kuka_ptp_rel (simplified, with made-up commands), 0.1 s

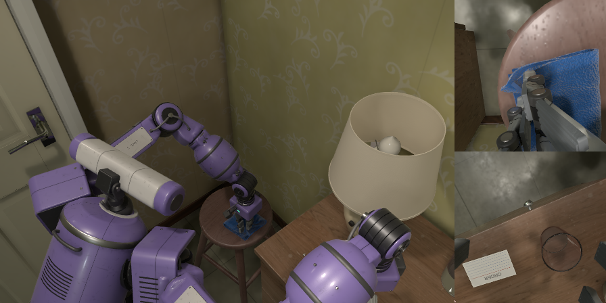R joints 103 146 -51 88 -58 112 -146, 333 -590 1004, -3 4 -100, 77 64 0, 128. L joints 136 31 -118 89 97 -50 78, 592 -84 500, 0 0 -100, 9 100 0, 0. Torso joints 153. Camera -132 -687 1947, 50 46 -74, 62 -78 -7

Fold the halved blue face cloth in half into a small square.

L: PTP_REL {A1 -0.21, A2 0.21, A3 -0.13, A4 0.05, A5 -0.22, A6 0.18, A7 -0.09}
L: GRIP(4.7)
